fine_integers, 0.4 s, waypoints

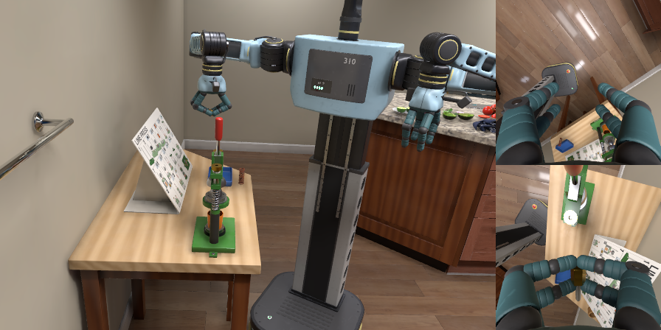R 333 -315 1118, 1 -1 -100, 68 -74 1, 0, tips 19 -8 107, 19 5 107, -19 9 109, -19 -10 109. L 303 277 1167, -1 0 -100, 98 -18 -1, 54, tips 18 35 131, 19 -35 131, -19 -36 131, -19 35 131. Base. Camera 1310 325 1455, -82 -42 -39, -48 88 6
33301,-31528,111848,29201,11406,49,0,1862,-843,10736,1857,549,10717,-1857,949,10926,-1857,-1008,10895,30308,27748,116720,-24084,-20037,52,5400,1839,3519,13107,1857,-3501,13100,-1857,-3558,13088,-1857,3500,13101,0,0,0

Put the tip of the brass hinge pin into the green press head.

36601,-20720,118792,24687,19466,47,0,1862,-763,10634,1857,415,10548,-1857,416,10561,-1857,-477,10554,30357,27810,116695,-24083,-20040,73,5396,1840,3515,13110,1857,-3500,13105,-1857,-3501,13113,-1857,3489,13078,-8,-2,0
